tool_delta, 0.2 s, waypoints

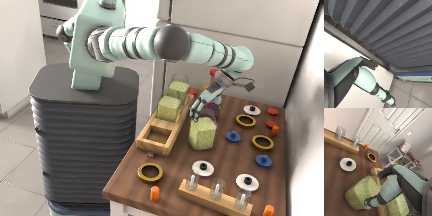R 188 583 859, 0 100 0, -89 0 -45, 65, tips 12 2 104, 17 79 105, 3 80 105. L -207 1008 1489, 0 100 0, -68 0 73, 81, tips 13 10 103, 18 -89 104, 3 -89 105. Base. Camera 1521, 4 55 84, 100 -8 0

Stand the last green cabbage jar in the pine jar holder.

R500500499500500500480t502528497i500482500m500490500 L499500500500500499500 B500500500
